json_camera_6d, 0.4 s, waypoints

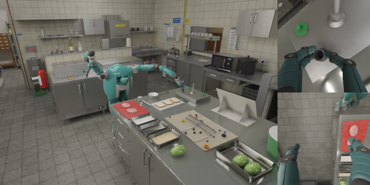R -481 -184 1936, 1 92 38, 86 -21 47, 126, tips 0 -75 146, 12 74 147, -12 74 147. L 607 -43 2477, 53 72 44, -14 59 -80, 22, tips 0 12 145, 12 -28 147, -12 -28 149. Base. Camera 1003, -1 -92 -38
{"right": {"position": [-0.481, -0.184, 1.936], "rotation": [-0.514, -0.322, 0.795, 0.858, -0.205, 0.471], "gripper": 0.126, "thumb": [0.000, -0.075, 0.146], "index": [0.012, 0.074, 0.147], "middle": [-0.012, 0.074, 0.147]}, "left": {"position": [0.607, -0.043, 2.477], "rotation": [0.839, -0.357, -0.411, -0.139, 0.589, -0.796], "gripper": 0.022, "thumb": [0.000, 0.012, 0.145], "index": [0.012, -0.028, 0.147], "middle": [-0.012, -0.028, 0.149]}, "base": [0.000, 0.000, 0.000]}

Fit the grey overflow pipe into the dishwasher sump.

{"right": {"position": [-0.481, -0.184, 1.936], "rotation": [-0.514, -0.322, 0.795, 0.858, -0.205, 0.471], "gripper": 0.126, "thumb": [0.000, -0.075, 0.146], "index": [0.012, 0.074, 0.147], "middle": [-0.012, 0.074, 0.147]}, "left": {"position": [0.608, -0.031, 2.482], "rotation": [0.839, -0.357, -0.411, -0.139, 0.589, -0.796], "gripper": 0.008, "thumb": [0.000, 0.004, 0.141], "index": [0.012, -0.028, 0.147], "middle": [-0.012, -0.016, 0.147]}, "base": [0.000, 0.000, 0.000]}
